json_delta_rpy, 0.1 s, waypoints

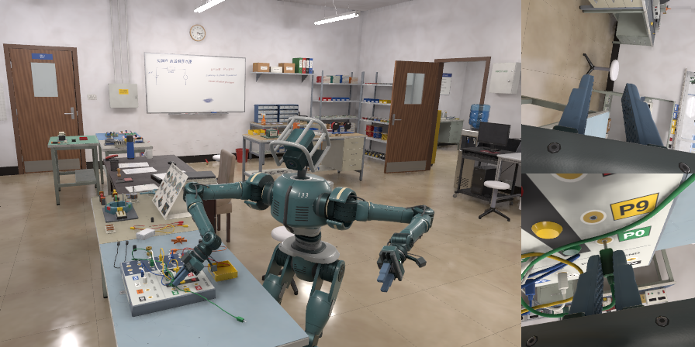R 580 -239 76, 62 -36 -70, 50 87 0, 12. L 398 502 233, 93 1 -36, 35 -25 90, 30. Base. Camera 1543 797 846, -81 -54 -23, -56 83 2

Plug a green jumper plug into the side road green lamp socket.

{"right": {"position": {"x": 1.2, "y": -0.2, "z": 5.5}, "rotation": {"roll": 0.3, "pitch": -0.3, "yaw": 0.1}, "grip": 0.00}, "left": {"position": {"x": 0.3, "y": -0.2, "z": 0.2}}, "base": {"forward": 0.3, "left": 0.4, "turn_left": 0.0}}
